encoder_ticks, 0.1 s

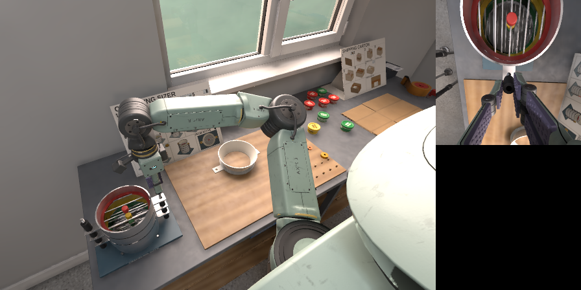R joints 36 113 -74 110 -63 97 -14, 613 177 200, 1 -1 -100, 100 5 1, 16. Torso joints 602. Base. Camera 180 211 736, 64 -35 -69, -48 -88 0
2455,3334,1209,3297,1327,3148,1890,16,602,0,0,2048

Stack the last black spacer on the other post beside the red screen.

2457,3315,1185,3321,1303,3124,1898,10,602,0,0,2048
